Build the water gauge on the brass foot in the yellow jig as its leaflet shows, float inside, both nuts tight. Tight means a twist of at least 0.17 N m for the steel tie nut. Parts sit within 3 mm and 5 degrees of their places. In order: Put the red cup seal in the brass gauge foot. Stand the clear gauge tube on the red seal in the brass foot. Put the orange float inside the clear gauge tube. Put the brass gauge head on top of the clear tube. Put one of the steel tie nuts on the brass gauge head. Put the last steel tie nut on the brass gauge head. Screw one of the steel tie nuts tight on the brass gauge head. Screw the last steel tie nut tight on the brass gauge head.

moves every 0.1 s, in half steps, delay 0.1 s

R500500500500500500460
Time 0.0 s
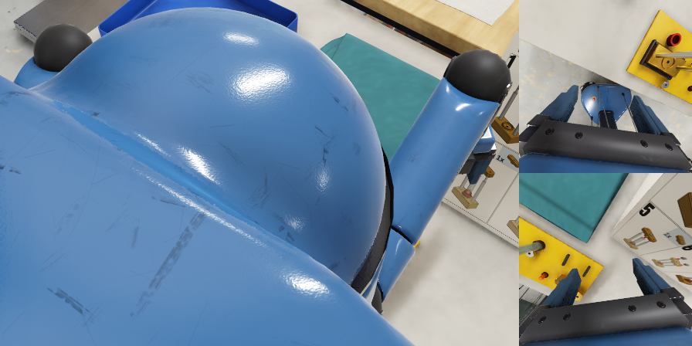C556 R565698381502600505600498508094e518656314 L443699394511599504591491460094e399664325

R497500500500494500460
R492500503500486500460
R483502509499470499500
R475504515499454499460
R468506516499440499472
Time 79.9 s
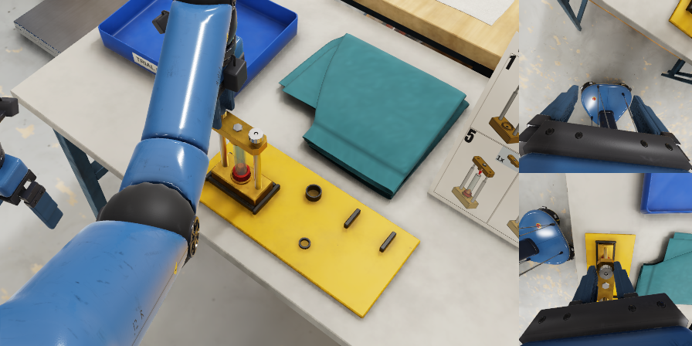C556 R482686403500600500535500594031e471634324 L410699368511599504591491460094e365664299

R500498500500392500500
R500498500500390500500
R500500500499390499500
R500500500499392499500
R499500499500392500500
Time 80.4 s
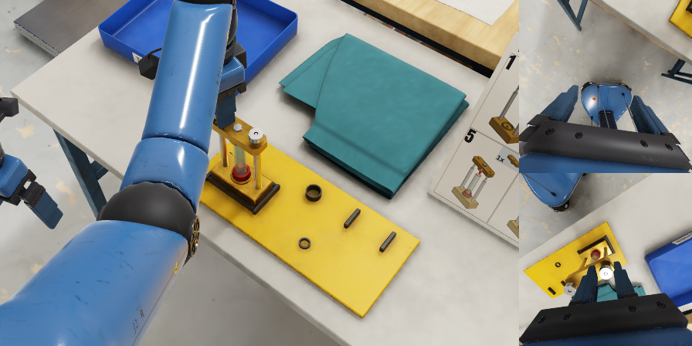C556 R482685403500600500437500578031e471634324 L410699368511599504591491460094e365664299

R499500499500392500500
R500500500500392500500
R500498500500392500500
R500498500500392500500
R500500500500392500500
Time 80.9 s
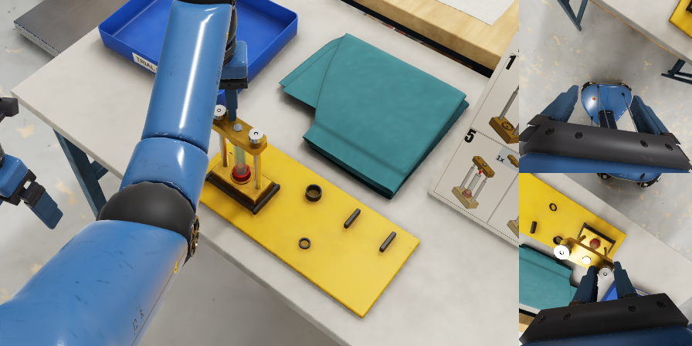C556 R481685403500600500401500486031e471634324 L410699368511599504591491460094e365664299

R500500500500390500500
R500498500500390500500
R500498500500392500500
R499500499500392500500
R500500497500392500500
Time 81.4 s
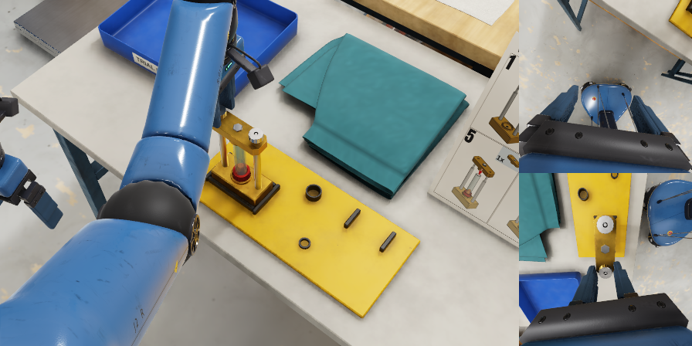C556 R481685403500600500471500404031e471634324 L410699368511599504591491460094e365664299

R501500499500392500500
R500498500500392500500
R500498500500392500500
R500500500501392499500
R500500500501398499479
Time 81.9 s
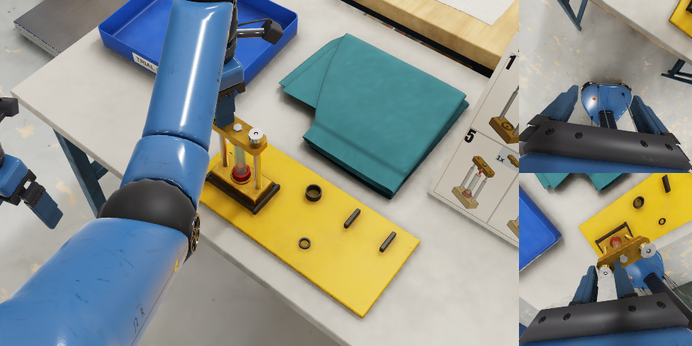C556 R481685403500600500559500419031e471633324 L410699368511599504591491460094e365664299

R499500499500434500500
R500498500500474500500
hold
hold
hold
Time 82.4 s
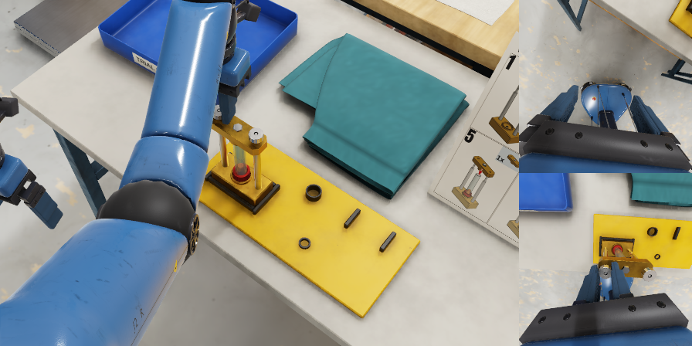C556 R482685403500600500591500458022e471633324 L410699368511599504591491460094e365664299

hold
hold
R500500500500546500500
R500500500500592500500
R500500500500608500500
R500500500500608500500
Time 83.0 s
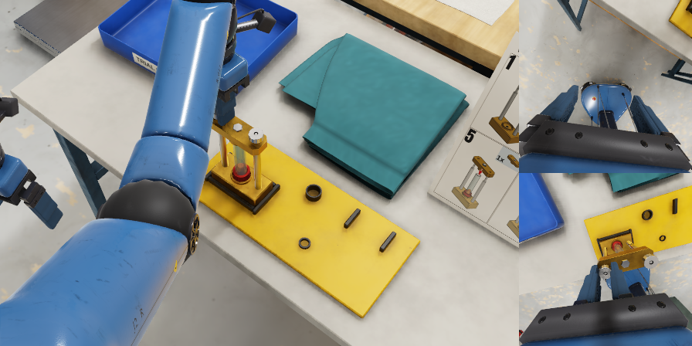C556 R482685403500600500564500423022e471633324 L410699368511599504591491460094e365664299

R500500500500608500500
R500500500500608500500
R500500500500608500500
R500500500500608500500
R500500500500610500500
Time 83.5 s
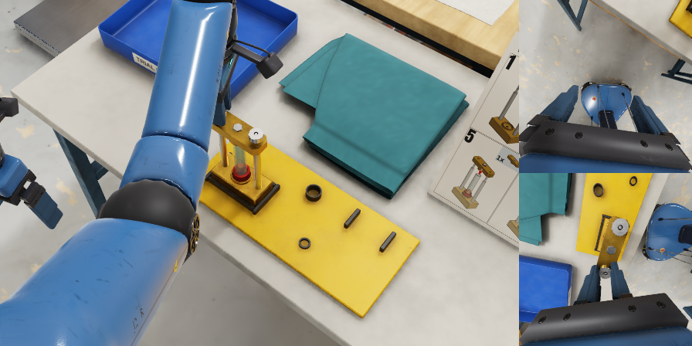C556 R482685403500600500467500405022e471633324 L410699368511599504591491460094e365664299

R500500500500610500500
R500500500500608500500
R500500500500608500500
R500500500500608500500
R500500500500610500500
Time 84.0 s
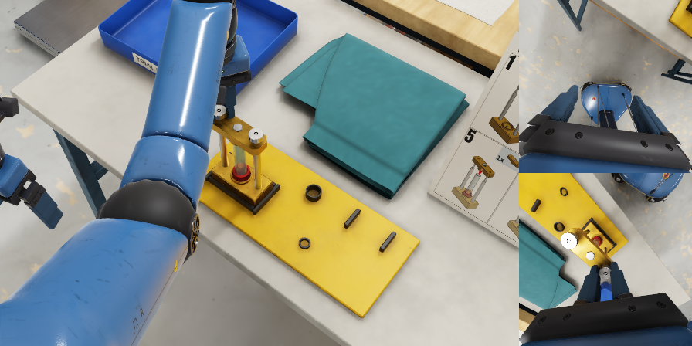C556 R482685403500600500402500480022e471633324 L410699368511599504591491460094e365664299

R500500500500610500500
R500500500500608500500
R500500500500608500500
R500500500500608500500
R500500500500608500500
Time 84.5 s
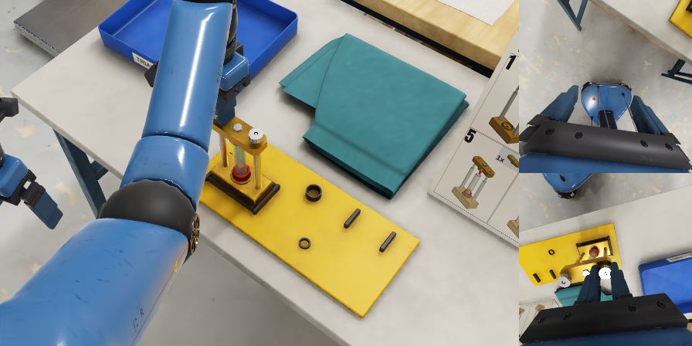C556 R482685403500600500432500574022e471633324 L410699368511599504591491460094e365664299

R500500500500610500500
R500500500500610500500
R500500500500608500500
R500500500500608500500
R500500500500608500500
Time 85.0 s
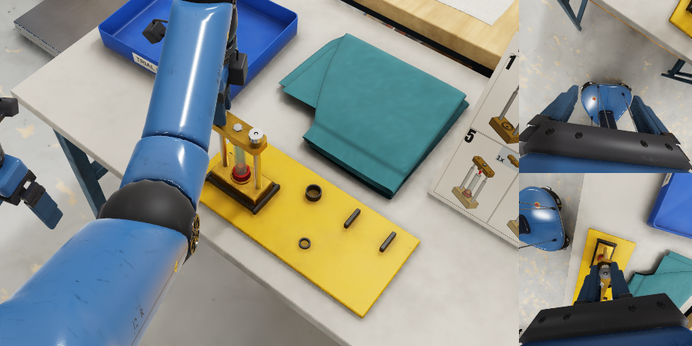C556 R482685403500600500529500596022e471633324 L410699368511599504591491460094e365664299

R500500500500608500500
R500500500500602500515
R500500500500566500509
R500500500500526500500
hold
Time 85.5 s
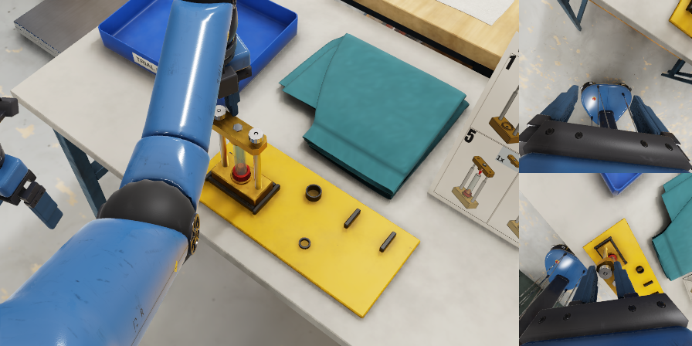C556 R482686403500600500589500545036e471633324 L410699368511599504591491460094e365664299

hold
hold
hold
hold
R499500499500454500500
R499500499500408500500
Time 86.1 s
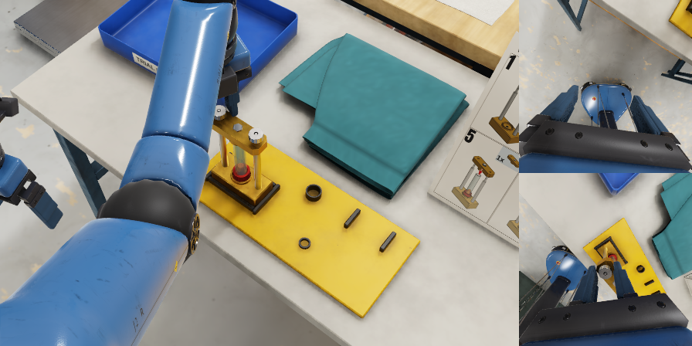C556 R482686403500600500587500549031e471633324 L410699368511599504591491460094e365664299

R500498500500394500500
R500498500500392500500
R500500500500392500500
R500500500500392500500
R500500500500392500500
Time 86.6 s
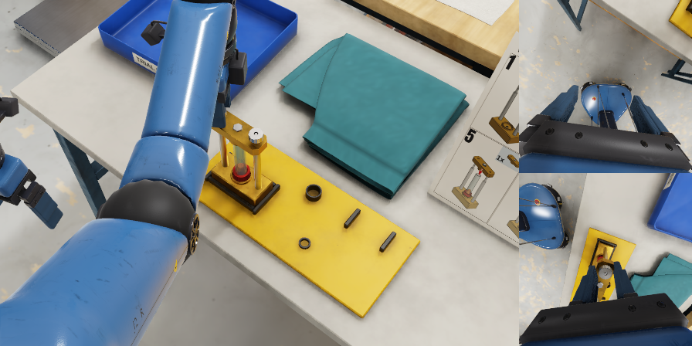C556 R482686403500600500505500600031e471633324 L410699368511599504591491460094e365664299

R500498500500392500500
R499500499500390500500
R499500499500390500500
R500500500500392500500
R501498499500392500500
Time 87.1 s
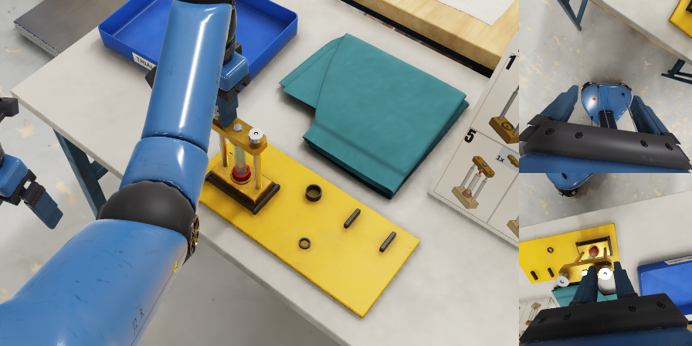C556 R481686403500600500417500555031e471634324 L410699368511599504591491460094e365664299

R501498499500392500500
R500500500500392500500
R500500500500392500500
R500500500500392500500
R500498500500392500500
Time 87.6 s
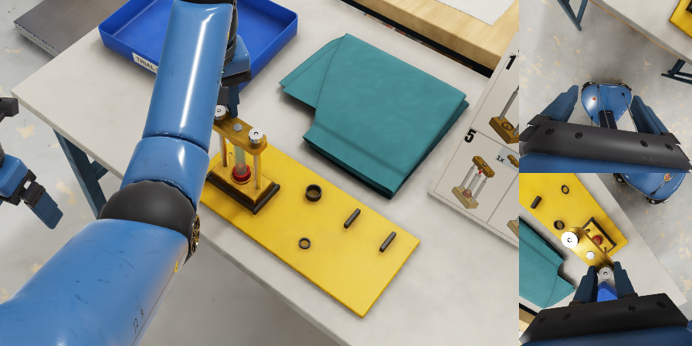C556 R482686403500600500410500457031e471634324 L410699368511599504591491460094e365664299

R500498500500390500500
R499500499500392500500
R499500499500392500500
R500500500500390500500
R500498500501392499500
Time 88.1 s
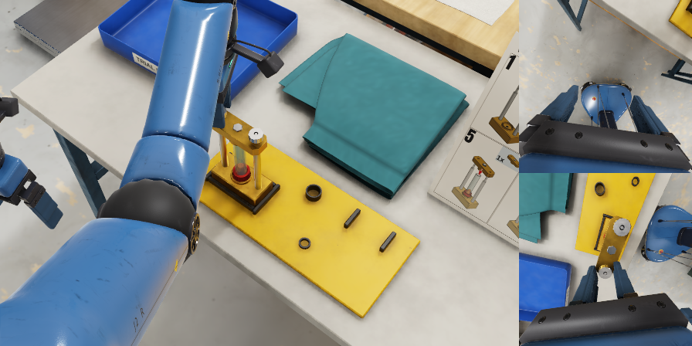C556 R481686403500600500491500400031e471633324 L410699368511599504591491460094e365664299

R501498499501392499500
R500500497500392500500
R500500500500392500500
R500500500500398500479
R500498500500434500500
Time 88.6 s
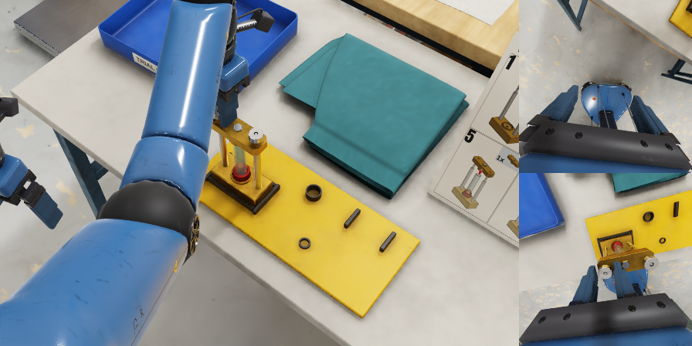C556 R482686403500600500580500440031e471634324 L410699368511599504591491460094e365664299

R500500500500474500500
hold
hold
hold
hold
R499500499500546500500
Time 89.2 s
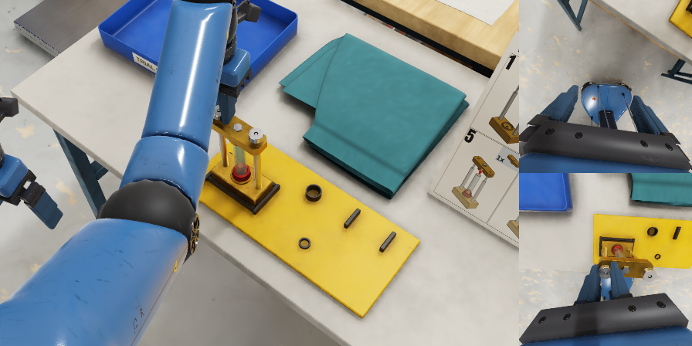C556 R482685403500600500591500458021e471633324 L410699368511599504591491460094e365664299

R499500499500592500500
R499500499500606500500
R500500500500608500500
R500500500500608500500
R500500500500608500500
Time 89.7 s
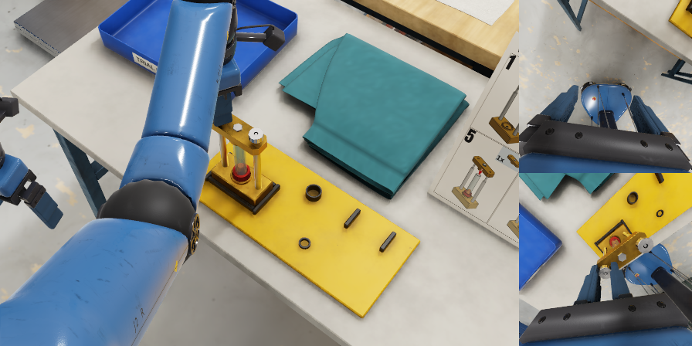C556 R482686403500600500528500404021e471633324 L410699368511599504591491460094e365664299

R500500500500610500500
R500500500500610500500
R500500500500608500500
R500500500500608500500
R500500500500608500500
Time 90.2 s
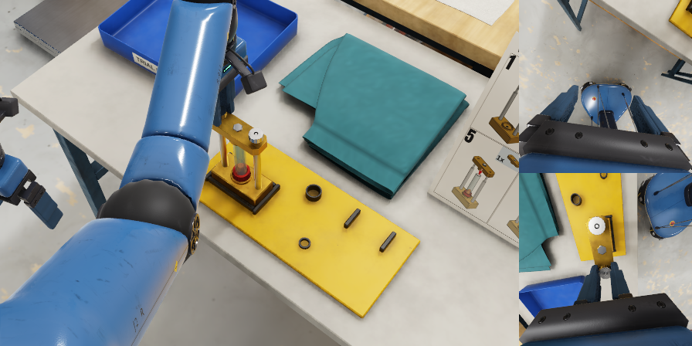C556 R482686403500600500432500427021e471633324 L410699368511599504591491460094e365664299

R500500500500608500500
R500500500500608500500
R500500500500610500500
R500500500501610499500
R500500500501608499500
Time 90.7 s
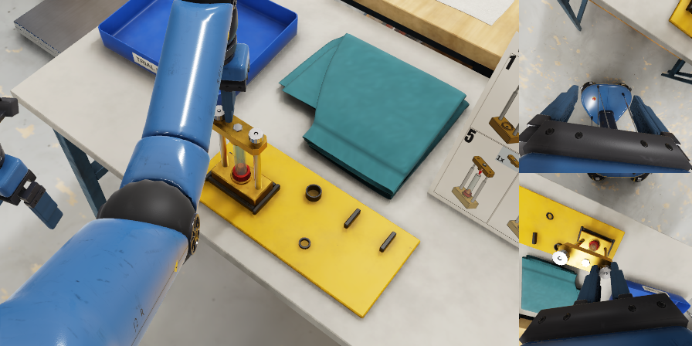C556 R482686403500600500402500521021e471633324 L410699368511599504591491460094e365664299

R500500500500608500500
R500500500500608500500
R500500500500608500500
R500500500500610500500
R500500500500610500500
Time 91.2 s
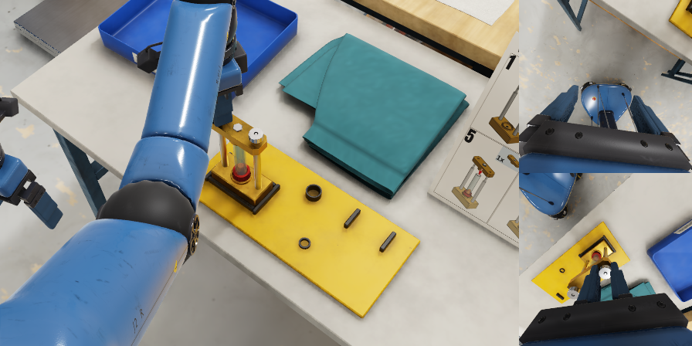C556 R482686403500600500468500595021e471634324 L410699368511599504591491460094e365664299

R500500500500608500500
R500500500500608500500
R500500500500608500500
R500500500500608500500
R500500500500602500515
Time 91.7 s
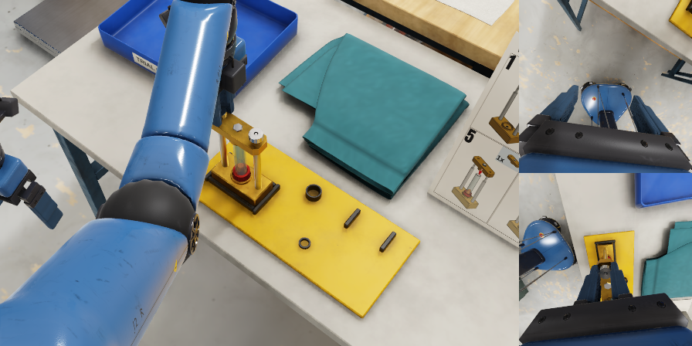C556 R482686403500600500565500576021e471633324 L410699368511599504591491460094e365664299

R500500500500566500510
R500500500500526500500
hold
hold
hold
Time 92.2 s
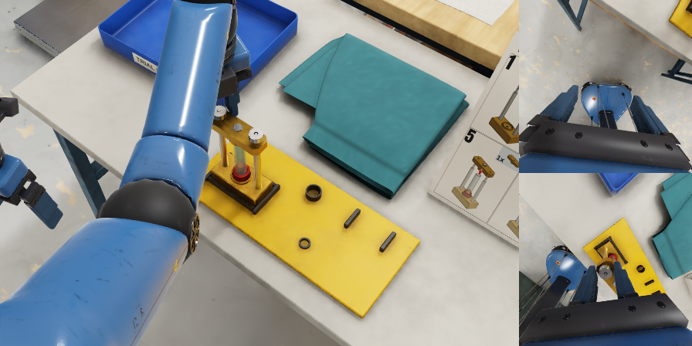C556 R482686403500600500590500545031e471633324 L410699368511599504591491460094e365664299

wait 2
R499498499500454500500
R499500499500408500500
R500500500500394500500
R500500500500392500500
R500498500500392500500
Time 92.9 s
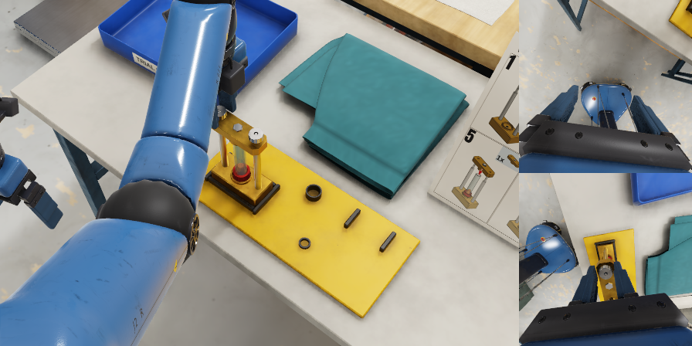C556 R481686403500600500554500584031e471633324 L410699368511599504591491460094e365664299

R501500499500392500500
R501500499500390500500
R499500499500392500500
R499498499500392500500
R500498500500392500500
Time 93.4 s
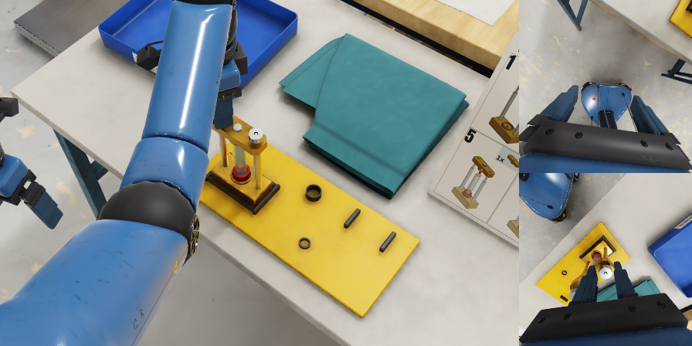C556 R482686403500600500455500589031e471634324 L410699368511599504591491460094e365664299

R500500500500392500500
R500500500500392500500
R500500500500392500500
R500498500500392500500
R500498500499390499500
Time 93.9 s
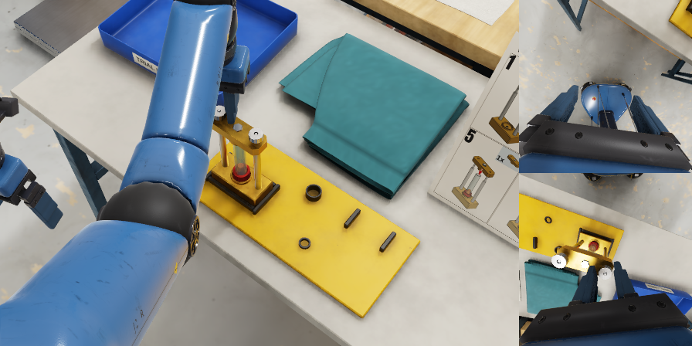C556 R481686403500600501400500507031e471634324 L410699368511599504591491460094e365664299

R500500500500390500500
R499500499500392500500
R501500499500392500500
R500498500500392500500
R500498500500392500500
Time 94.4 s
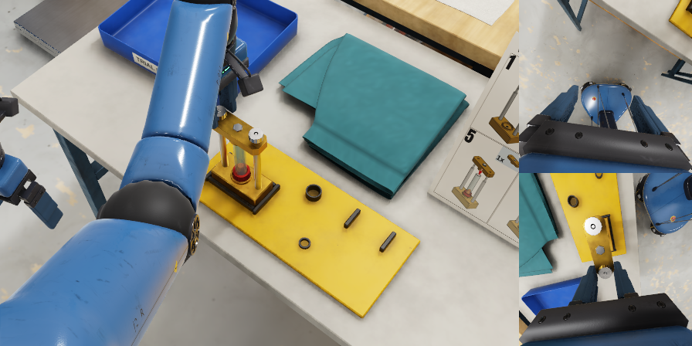C556 R482686403500600500443500418031e471633324 L410699368511599504591491460094e365664299

R499500499500392500500
R499500499500392500500
R500500500500392500500
R500498500500392500500
R500498500500392500500
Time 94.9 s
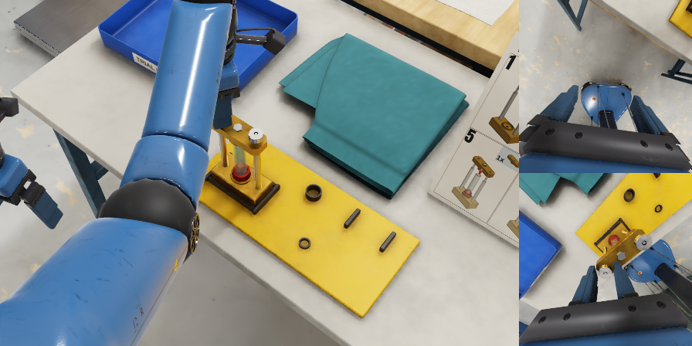C556 R481686403500600500541500409031e471633324 L410699368511599504591491460094e365664299

R500500500500398500478
R500500500501434501500
R500500500501474501500
hold
hold
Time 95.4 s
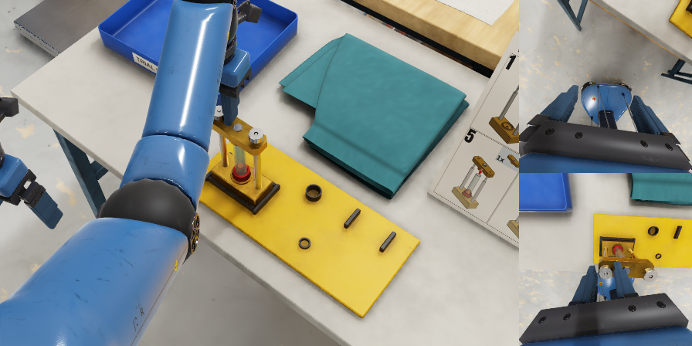C556 R481686403500600500591500458030e471633324 L410699368511599504591491460094e365664299

R499498499
hold
hold
hold
hold
R499498499500546500500
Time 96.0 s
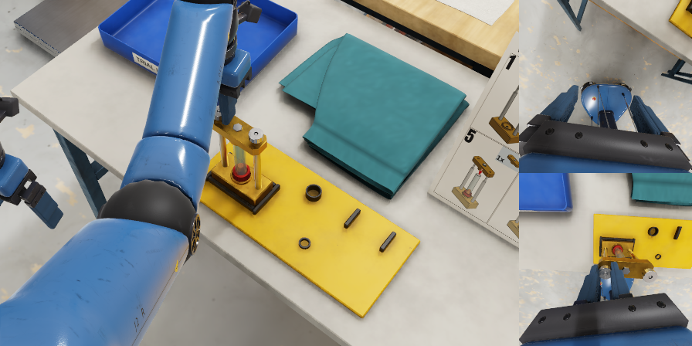C556 R482686403500600500591500458022e471633324 L410699368511599504591491460094e365664299

R499498499500592500500
R499498499500606500500
R499498499499608499500
R499498499499608499500
R499498499500608500500
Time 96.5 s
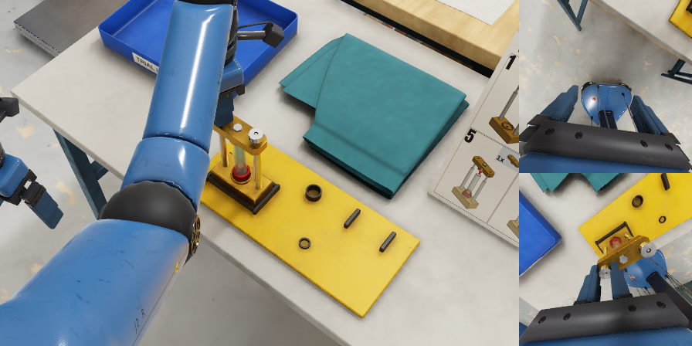C556 R482686403500600500537500407022e471634324 L410699368511599504591491460094e365664299

R499498499500608500500
R500500500500608500500
R499498499500610500500
R499498499500608500500
R500498500500608500500
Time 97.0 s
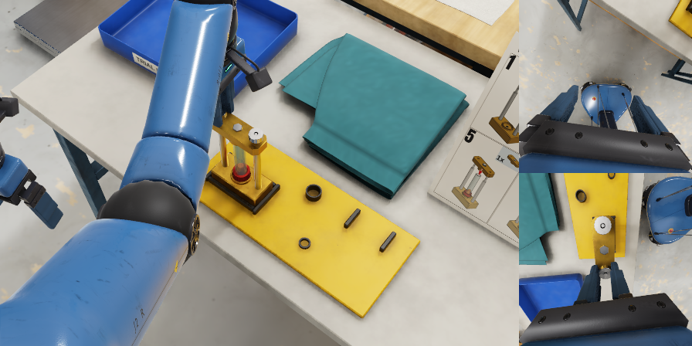C556 R482686403500600500440500420022e471634324 L410699368511599504591491460094e365664299

R500498500500608500500
R500498500500610500500
R500500500500610500500
R500498500500608500500
R500498500501608499500
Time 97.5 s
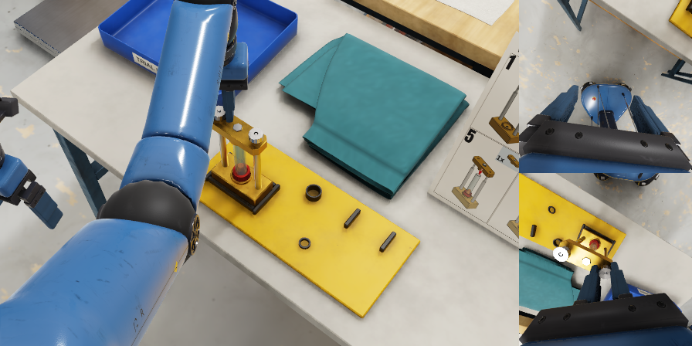C556 R482686403500600500401500511022e471633324 L410699368511599504591491460094e365664299

R500498500501608499500
R500498500500608500500
R500500500500608500500
R500500500500608500500
R500498500500608500500
